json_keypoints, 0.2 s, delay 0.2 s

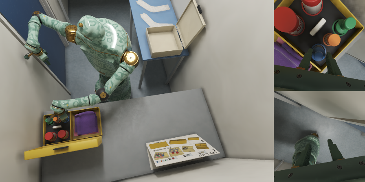R 321 -395 164, 0 0 -100, -26 -97 0, 46. L 637 -49 93, 22 -9 -97, -40 -92 -1, 38. Base. Camera 654 485 1304, -36 -10 -93, -44 90 7
{"right": {"points": [320.4, -395.1, 284.5, 329.5, -363.6, 164.5, 312.4, -426.9, 164.5]}, "left": {"points": [610.4, -38.3, 209.6, 625.1, -75.3, 92.7, 648.3, -22.5, 93.2]}, "base": [0.0, 0.0, 0.000]}

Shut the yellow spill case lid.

{"right": {"points": [320.4, -395.1, 284.6, 329.5, -363.5, 164.6, 312.4, -426.9, 164.6]}, "left": {"points": [610.5, -37.7, 219.3, 625.4, -74.4, 102.4, 648.6, -21.7, 103.0]}, "base": [0.0, 0.1, 0.000]}
